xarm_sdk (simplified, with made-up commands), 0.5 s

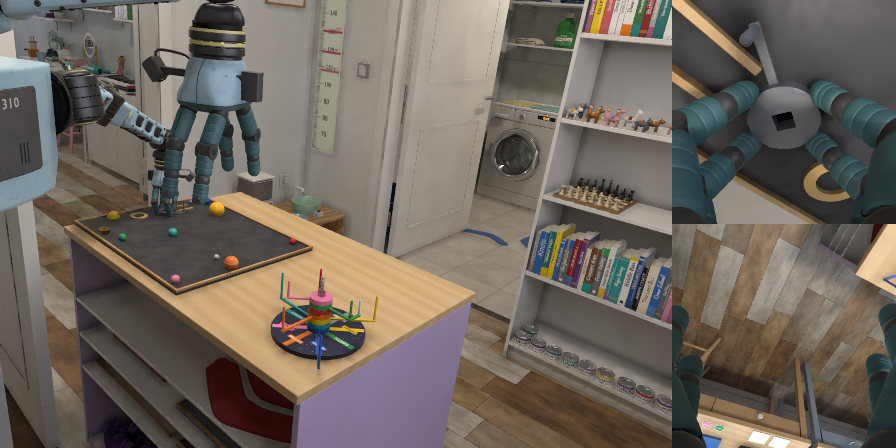R 562 -94 1218, 0 0 -100, 0 100 0, 112, tips 19 -66 131, 19 66 131, -19 66 131, -19 -66 131. L -72 738 802, 0 0 -100, 30 -95 0, 29, tips 19 23 130, 19 -23 130, -19 -23 130, -19 23 130. Base. Camera 867 -644 1400, -25 90 -35, 95 30 9
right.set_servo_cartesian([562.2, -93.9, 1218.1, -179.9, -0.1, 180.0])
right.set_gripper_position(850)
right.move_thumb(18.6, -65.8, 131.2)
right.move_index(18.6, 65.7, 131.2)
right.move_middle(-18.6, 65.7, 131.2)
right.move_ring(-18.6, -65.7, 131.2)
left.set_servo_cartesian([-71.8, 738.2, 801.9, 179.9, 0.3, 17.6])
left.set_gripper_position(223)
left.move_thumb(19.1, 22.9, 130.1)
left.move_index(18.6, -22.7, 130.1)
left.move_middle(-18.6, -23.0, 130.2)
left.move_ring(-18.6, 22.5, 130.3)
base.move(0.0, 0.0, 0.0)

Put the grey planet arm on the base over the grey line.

right.set_servo_cartesian([561.8, -93.3, 1218.6, -179.9, -0.2, 180.0])
left.set_servo_cartesian([-71.9, 738.6, 859.3, 179.9, 0.2, 17.6])
left.set_gripper_position(104)
left.move_thumb(18.9, 13.6, 127.7)
left.move_index(18.6, -8.3, 125.5)
left.move_middle(-18.6, -7.7, 125.6)
left.move_ring(-18.6, 7.1, 125.7)
base.move(-0.1, 0.0, 0.0)
